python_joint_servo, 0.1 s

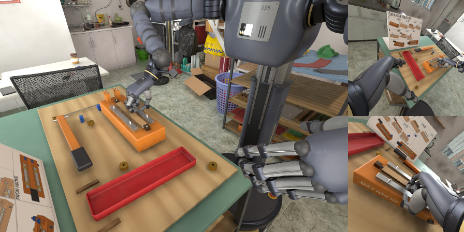R joints 86 53 -119 124 17 -64 101, 499 -196 71, 16 0 -99, 99 -1 16, 4, tips 17 33 106, 18 60 107, 6 43 72, -10 40 64, -21 39 58. L joints 34 50 -7 87 102 -89 20, 516 298 256, -36 -74 -57, -93 31 18, 96, tips 15 12 123, 21 -106 124, 4 -106 125, -13 -107 122, -28 -104 102. Torso joints 728. Base. Camera 766 371 441, -51 -67 -54, -78 63 -3
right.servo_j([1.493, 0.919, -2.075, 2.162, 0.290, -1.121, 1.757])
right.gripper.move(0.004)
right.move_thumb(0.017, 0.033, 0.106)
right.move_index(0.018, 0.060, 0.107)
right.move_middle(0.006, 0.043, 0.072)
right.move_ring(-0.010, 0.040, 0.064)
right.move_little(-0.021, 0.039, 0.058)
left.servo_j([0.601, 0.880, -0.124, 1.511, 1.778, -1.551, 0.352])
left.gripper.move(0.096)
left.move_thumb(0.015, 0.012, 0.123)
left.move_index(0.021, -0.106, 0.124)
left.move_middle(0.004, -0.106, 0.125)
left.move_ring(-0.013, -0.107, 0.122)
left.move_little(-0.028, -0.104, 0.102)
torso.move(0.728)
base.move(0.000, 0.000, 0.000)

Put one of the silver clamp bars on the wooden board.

right.servo_j([1.500, 0.922, -2.072, 2.167, 0.305, -1.124, 1.748])
right.gripper.move(0.001)
right.move_thumb(0.017, 0.037, 0.104)
right.move_index(0.019, 0.056, 0.106)
right.move_middle(0.006, 0.043, 0.069)
right.move_ring(-0.010, 0.040, 0.061)
right.move_little(-0.020, 0.039, 0.056)
